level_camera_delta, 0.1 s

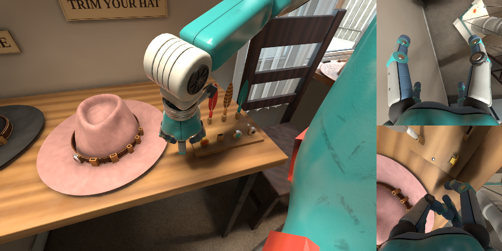R -13 286 283, 0 95 31, 1 31 -95, 0, tips 0 23 85, 22 0 124, 0 18 123, -21 0 123. L -487 -65 -215, 0 100 0, 65 0 76, 126, tips 0 73 123, 73 0 123, 0 -73 123, -73 0 123. Base. Head -50 40. Camera 351, 0 65 76, 100 0 0

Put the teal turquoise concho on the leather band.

R558500520500488500500t500500499i500500500m500499500r500500500 L500500500500500500500 B500500500 E500500
